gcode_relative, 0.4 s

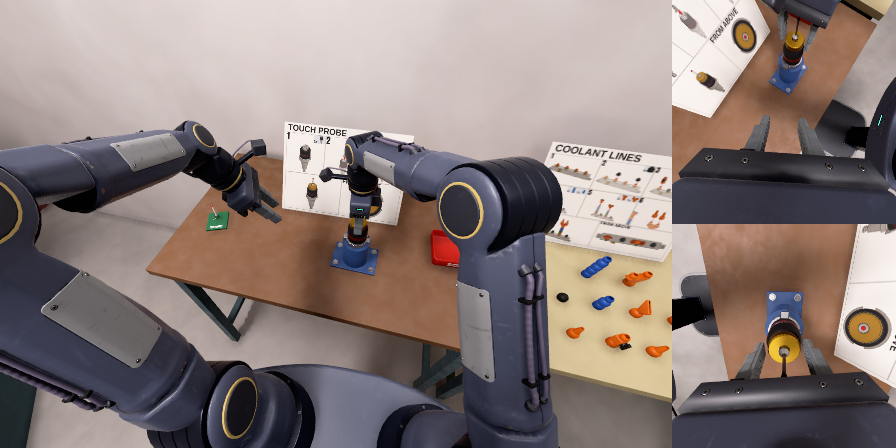R 520 39 186, 0 0 -100, 100 6 0, 54. L 445 235 272, 22 -46 -86, -91 -42 0, 40. Base. Head 10 50. Camera 48 15 743, 63 11 -77, 18 -98 0

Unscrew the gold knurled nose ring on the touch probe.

T1 G91 G1 X-0.6 Y0.1 Z0.1 A0.0 B-0.2 C-45.7 S54.2
